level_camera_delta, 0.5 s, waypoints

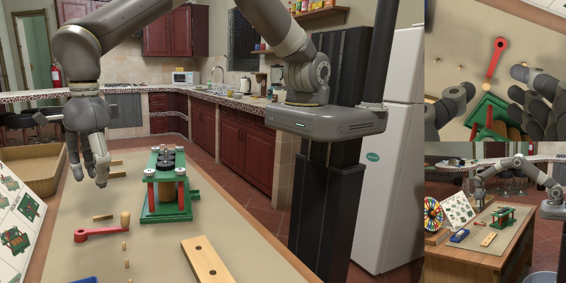R -270 234 582, 1 100 1, -63 0 78, 43, tips 0 -39 176, 30 28 178, 0 27 178, -30 29 178. Base. Camera 412, 0 26 96, 100 0 0

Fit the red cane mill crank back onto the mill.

R498571496499528501481t500519496i500493498m500493498r500492498 B500500500
